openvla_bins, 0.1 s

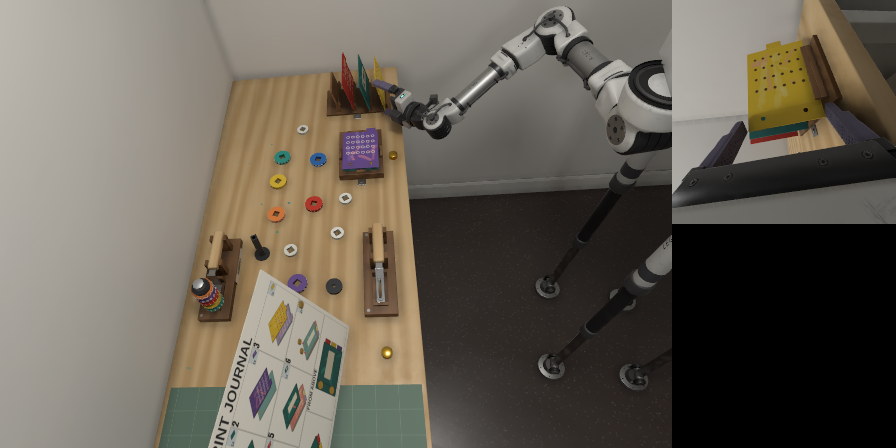R 144 -388 1363, -61 -51 61, 36 51 78, 110. Base. Camera 1008, -12 -55 -83

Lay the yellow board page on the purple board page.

128 128 128 128 128 128 218 128 128 128
